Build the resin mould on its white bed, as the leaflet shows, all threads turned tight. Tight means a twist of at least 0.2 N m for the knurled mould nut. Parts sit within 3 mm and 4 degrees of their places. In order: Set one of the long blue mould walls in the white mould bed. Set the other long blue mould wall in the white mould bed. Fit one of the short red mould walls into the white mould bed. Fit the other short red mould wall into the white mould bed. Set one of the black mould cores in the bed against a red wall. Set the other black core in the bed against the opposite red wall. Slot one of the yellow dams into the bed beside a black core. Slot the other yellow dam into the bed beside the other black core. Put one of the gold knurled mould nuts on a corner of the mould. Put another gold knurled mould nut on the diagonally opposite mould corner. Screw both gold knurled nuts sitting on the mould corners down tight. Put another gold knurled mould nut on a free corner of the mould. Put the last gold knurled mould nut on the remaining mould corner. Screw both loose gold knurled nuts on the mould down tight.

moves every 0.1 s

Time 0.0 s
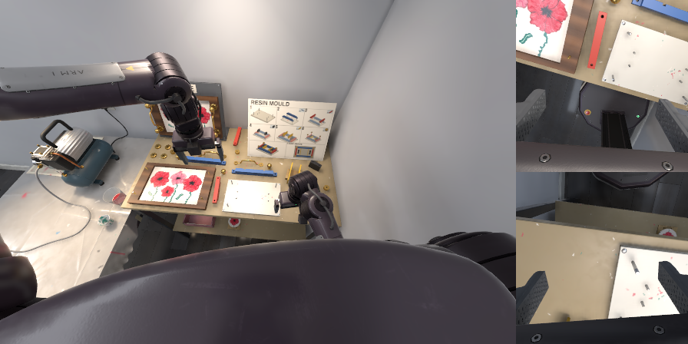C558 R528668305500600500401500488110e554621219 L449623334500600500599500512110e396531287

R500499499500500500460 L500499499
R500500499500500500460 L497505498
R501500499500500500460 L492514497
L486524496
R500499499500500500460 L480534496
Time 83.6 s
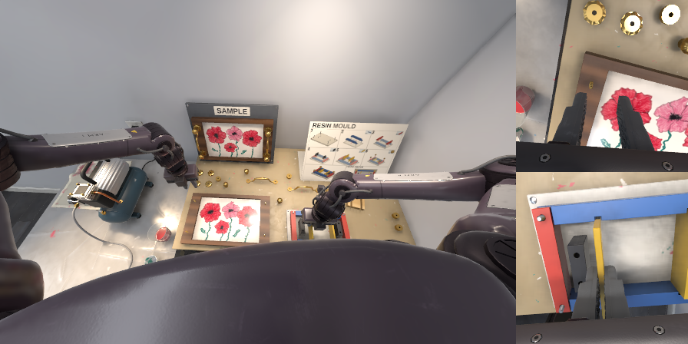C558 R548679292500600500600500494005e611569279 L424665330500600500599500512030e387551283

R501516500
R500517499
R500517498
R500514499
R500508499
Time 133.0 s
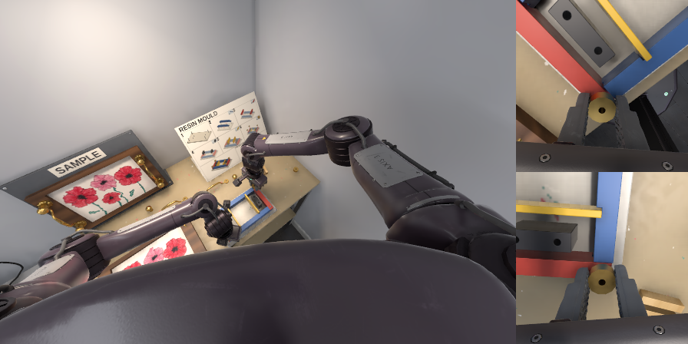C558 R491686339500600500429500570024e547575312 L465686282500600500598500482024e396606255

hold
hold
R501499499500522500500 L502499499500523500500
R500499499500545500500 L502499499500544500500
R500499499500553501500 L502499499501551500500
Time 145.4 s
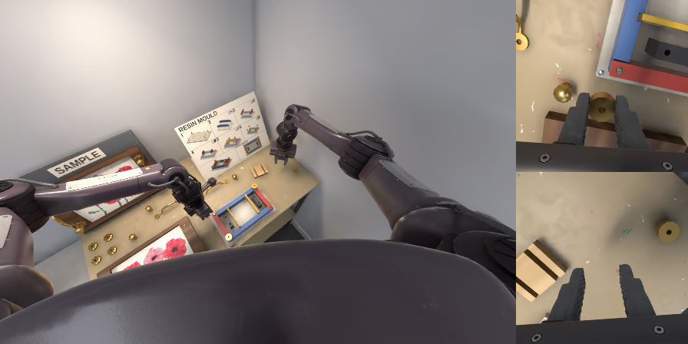C558 R523678367500600500598500479034e559584306 L442677305500600500573500432024e382574271

L526506505500488500500
L515509502500493500500
L506506500
L501502500501499500500
hold
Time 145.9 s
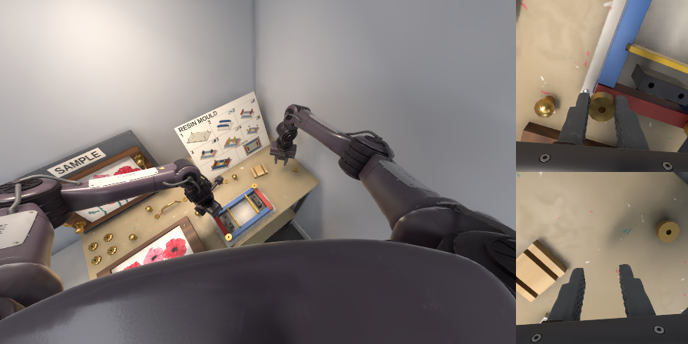C558 R523678367500600500598500479034e559584306 L448680306500600501579500439024e388578275

hold
L500503497
L500508497499500500500
L500511497
L500510498
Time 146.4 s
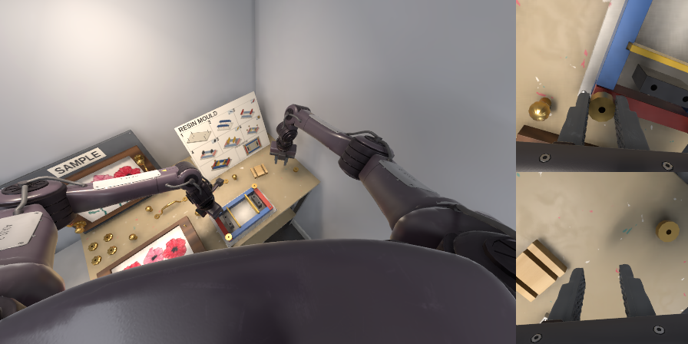C558 R523678367500600500598500479034e559584306 L447684306500600499579500439024e389580275

hold
L500501499
hold
hold
R502499498500496500500
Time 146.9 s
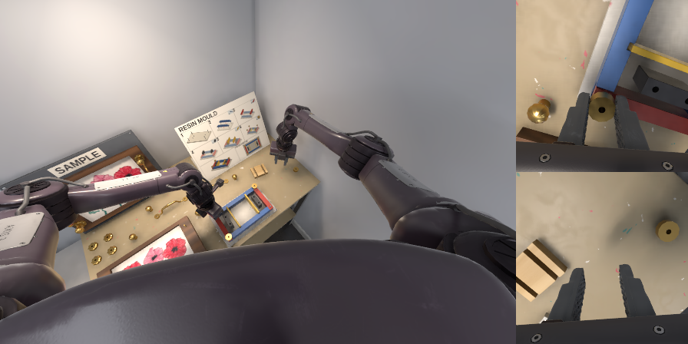C558 R523678367500600500598500479034e559585306 L447685306500600500579500439024e389581275

R504499498500491500500
R506499499500486500500
R508499499500483500500
R508499499500482500500
R508499499500482500500
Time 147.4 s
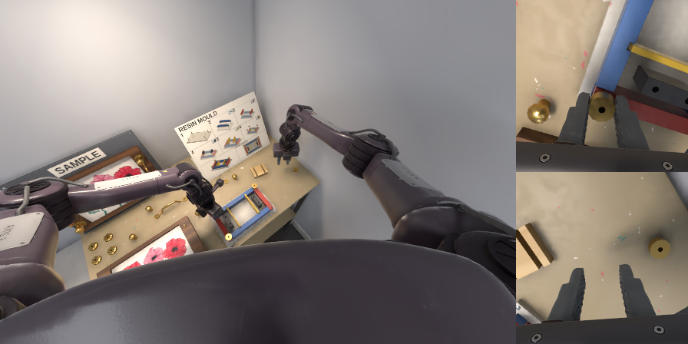C558 R527678367500600500600500509034e561583307 L447685306500600500579500439024e389581275

R508499499500482500500
R508499499500482500500
R508499499500482500500
R508499499500482501500
R508499499500482500500
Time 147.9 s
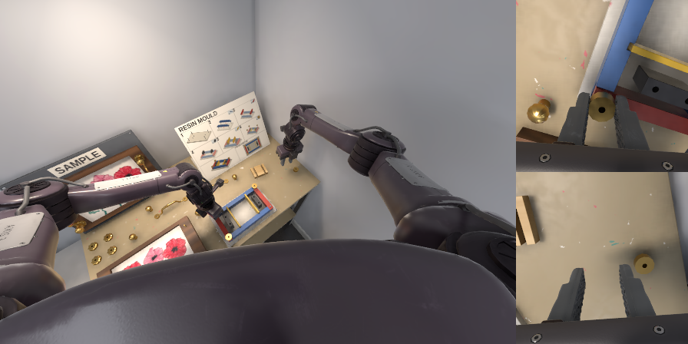C558 R531678368500600500591500542034e564582307 L447685306500600500579500439024e389581275

R508499498500482500500
R507498498501483500500
R508499499500483500500
R508499499500482500500
R507499499500482500500
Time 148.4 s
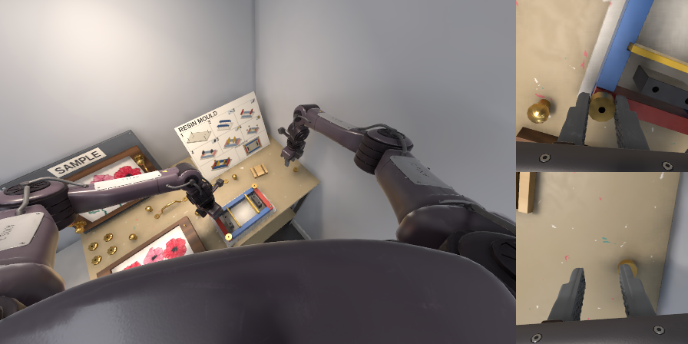C558 R535678368500600500571500570034e567580307 L447685306500600500579500439024e389581275

R508499499500482500500
R508499499500482500500
R508499499500482500500
R508499499500482500500
R508499499500482500500
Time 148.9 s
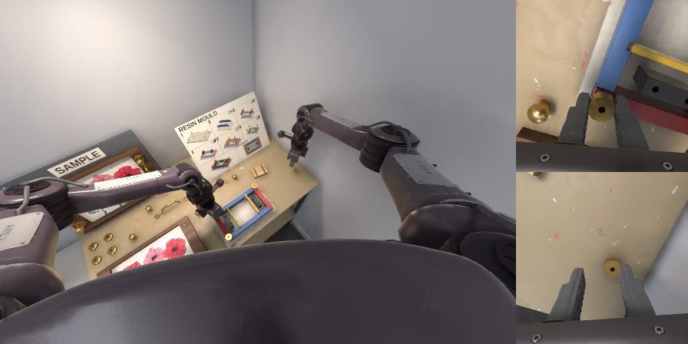C558 R539678368500600500543500590034e569578308 L447685306500600500579500439024e389581275

R507499499500482500500
R507500499500482500500
R507501498500482500500
R508503498500483500500
R508504499501483500500
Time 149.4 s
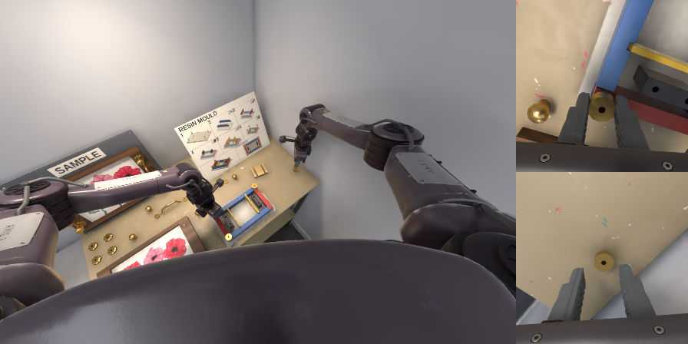C558 R543680368500600500510500600034e570576308 L447685306500600500579500439024e389581275

R508505499501483500500
R507508499500484500500
R504511499500489500500
R502512498500494500500
R501508498500497500500
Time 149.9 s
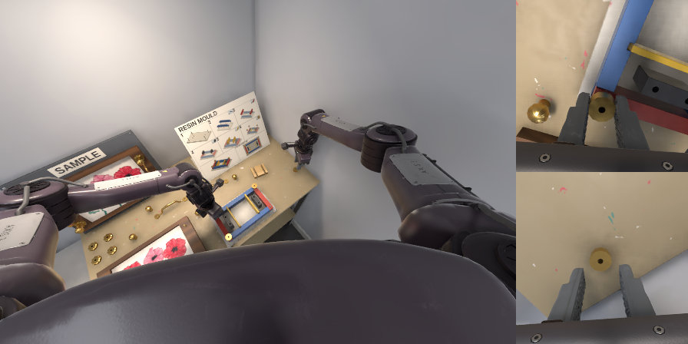C558 R546685369500600500488500599034e568578308 L447685306500600500579500439024e389580275

hold
hold
hold
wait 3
R499499497
hold
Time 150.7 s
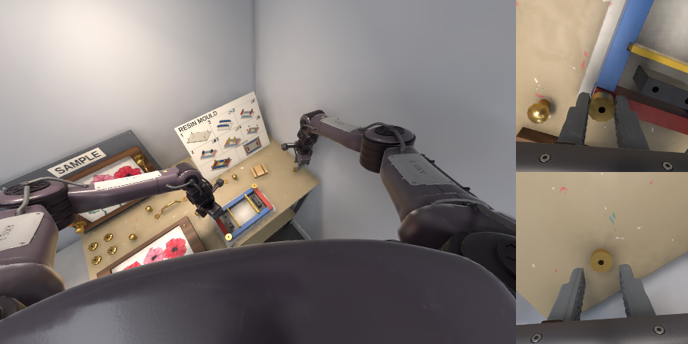C558 R546685369500600500488500599034e568578308 L447685306500600500579500439024e389581275

R500499498
hold
hold
R500506498e488501502
R501513498e482504502
R501517498e477508501
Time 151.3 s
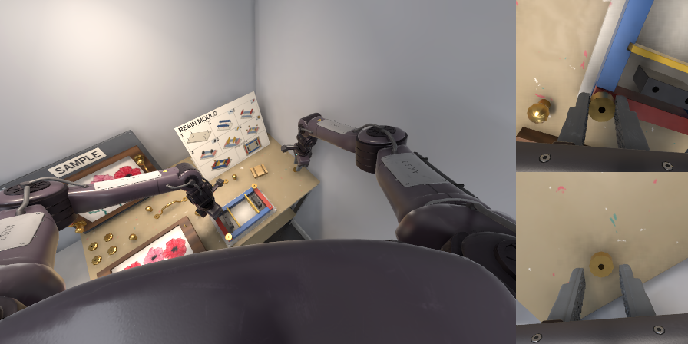C558 R546690369500600500488500599034e565579308 L447685306500600500579500439024e389581275

R501518498e473512499
R500516498e473513498
R500511498e477511497
R500505498e484507498
hold
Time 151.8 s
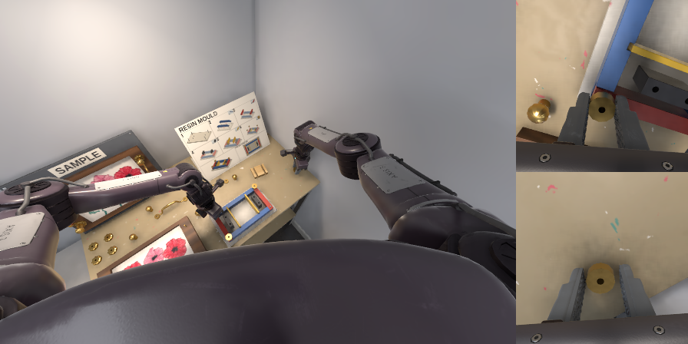C558 R546697369500600500488500599034e555583307 L447685306500600500579500439024e389581275

hold
R501498497500500500466
hold
hold
hold
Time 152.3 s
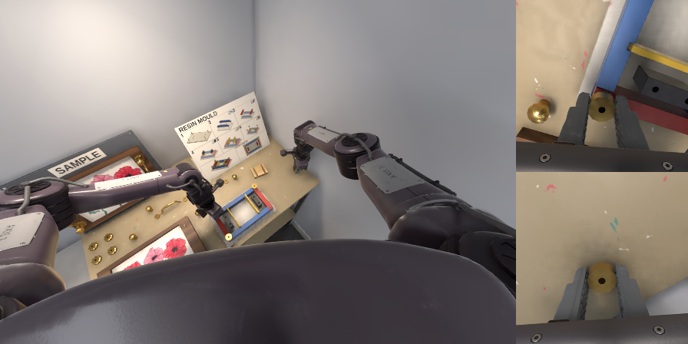C558 R546697369500600500488500599026e555584307 L447685306500600500579500439024e389581275

hold
hold
R500496497
R500487497
R501478497
R501475497
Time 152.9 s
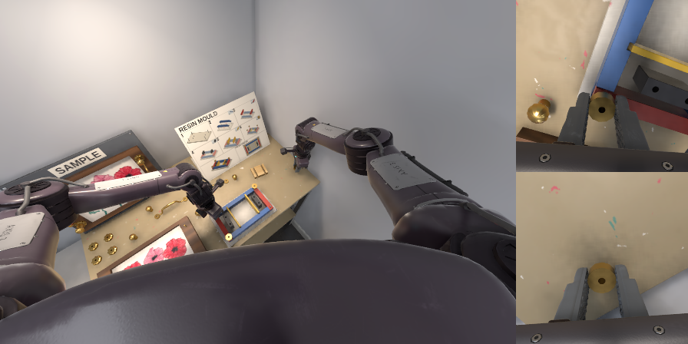C558 R546693369500600500488500599026e562579308 L447685306500600500579500439024e389581275

R500479497e513484504
R500487498e503490503
R500495498
hold
hold
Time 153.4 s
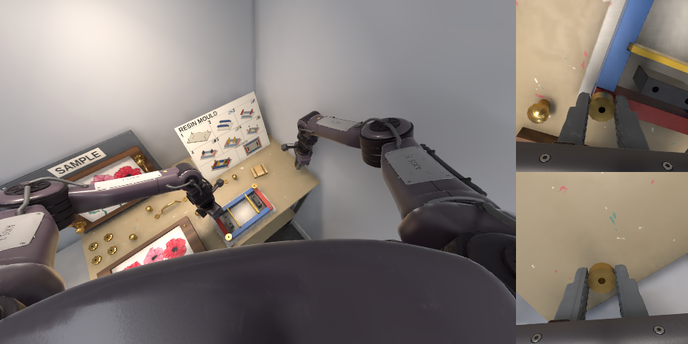C558 R546686368500600500488500599026e566574309 L447685306500600500579500439024e389581275

R500488497
R498478494500499500500
R490476483500495500500
R480481469500491500500
R475489461500490500500
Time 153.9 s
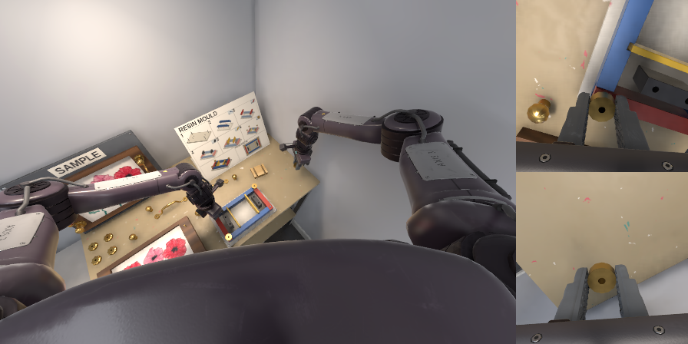C558 R543679363500600500483500598026e576568308 L447685306500600500579500439024e389581275

R473496458500489500500
R472500457499489500500
R473500458499489500500
R473501458500488501500
R473501458500488501500
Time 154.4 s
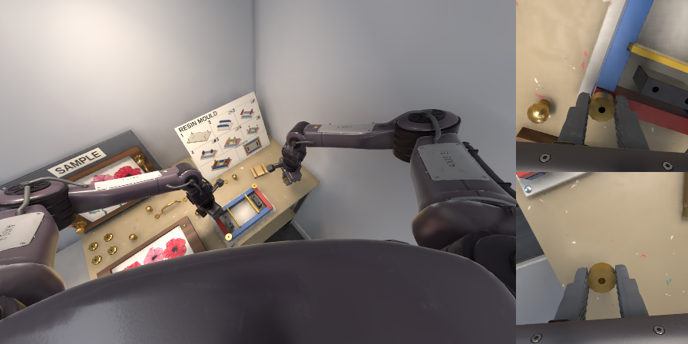C558 R526677339500600500460500592026e580567307 L447685306500600500579500439024e389581275

R472500459500489500500
R472500459500489500500
R475502461500489500500
R478503465499490500500
R484506475499494500500
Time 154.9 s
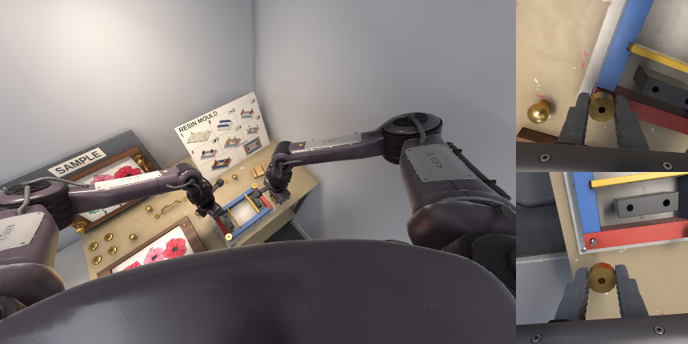C558 R512678318500600500442500582026e575570309 L447685306500600500579500439024e389581275

R491509486500497500500
R497507495
hold
R501499499
hold
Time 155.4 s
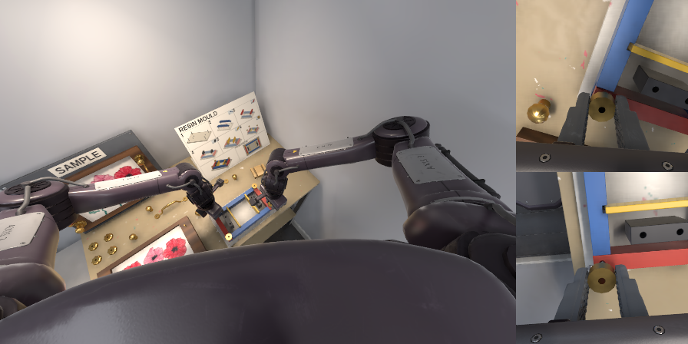C558 R509681315500600500440500580026e572572309 L447685306500600500579500439024e389581275

R500500499
R500504500
R500508501
R501510500
R501509499
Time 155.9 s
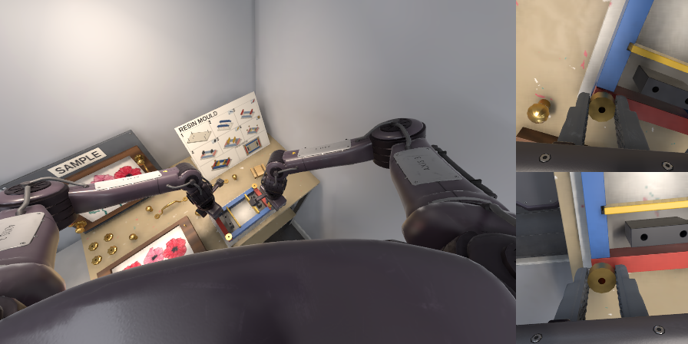C558 R509684315500600500440500580026e572574308 L447685306500600500579500439024e389581275

hold
R500501499
hold
hold
R500501499500522500500 L501501499500521500500e502494506
R500501499500544500500 L501501499500543500500
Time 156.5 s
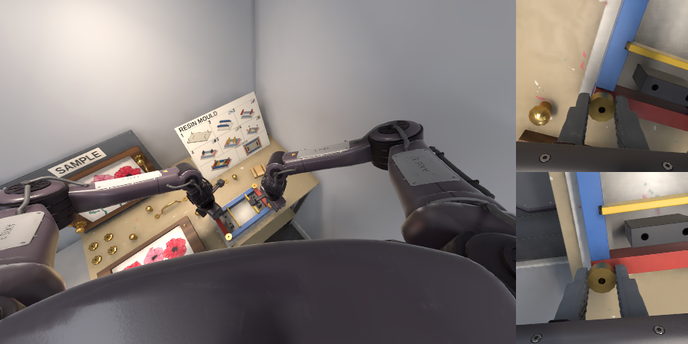C558 R509685315500600500451500587025e572576308 L447685306500600500571500429024e389580276

R500501499500552500500 L501501499500551500500
R501500500500553500500 L500501499500552500500e504489510
R501500500500553500500 L500501499500552499500
R500500500500553500500 L500501499500551499500e505487511
R500500500500553500500 L500501499500551500500
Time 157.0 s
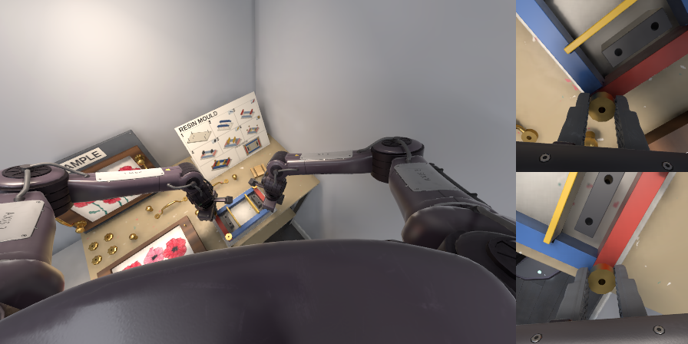C558 R509685315500600500546500589024e575583303 L447685306500600500483500401024e391573282

R501500500500552500500 L500501500501552500500
R501500500500552500500 L500501500500552500500
R501500500500553500500 L500501500500552500500e510487512
R501500500500553500500 L500501500501552500500
R501500500500552500500 L500501500500551500500e505493506
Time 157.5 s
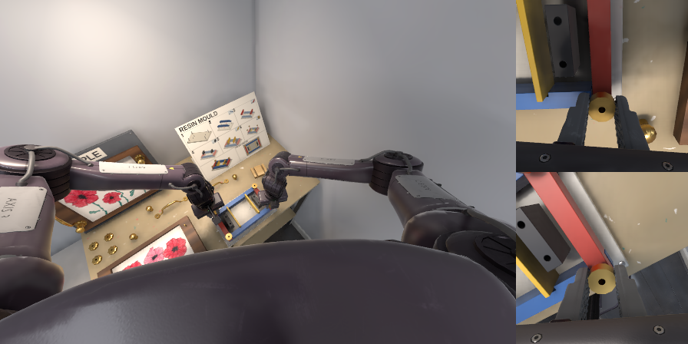C558 R509686315500600500598500519024e577590298 L447685306500600500413500450024e395566287

R501500500500552500500 L501501500500551500500e501500501
R501500500500553500500 L501501500501552499500e502501501
R501500500500552500500 L501501500500552499500e501502500
R501500500500552500500 L501501500500552500500e500501500
R501500500500552500500 L501501500500551500500e500501500
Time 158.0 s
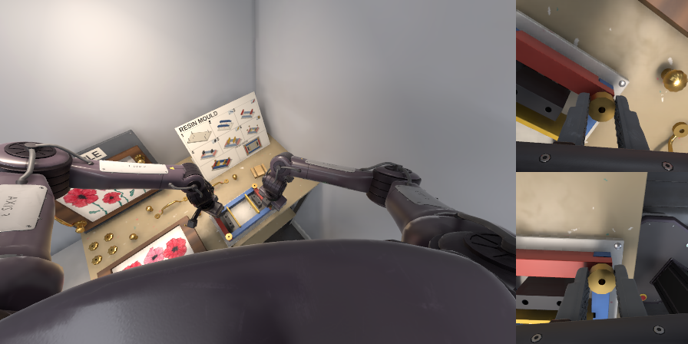C558 R509686315500600500563500422024e578597293 L447685306500600500414500552024e395566287

R501500500500553500500 L501501500500551500500e500501500
R501500500500553500500 L502501500500551499500e502498502
R501500500500552500500e497507494 L502501500500552499500e502501501
R501500500500552500500e498502500 L502501500500552500500e502501501
R501500500500552500500e498501500 L502501500500551500500e501501501
